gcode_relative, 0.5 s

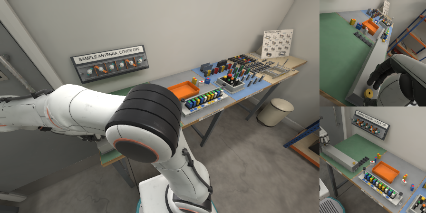R 391 322 117, 0 -1 -100, 16 -99 1, 33, tips 21 39 176, 33 94 178, 9 94 178, -14 57 94, -30 55 85. Base. Camera 18 132 611, 67 -23 -71, -32 -95 0

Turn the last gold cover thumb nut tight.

G91 G1 X-1.1 Y-0.7 Z0.2 A0.0 B-0.3 C56.5 S33.7
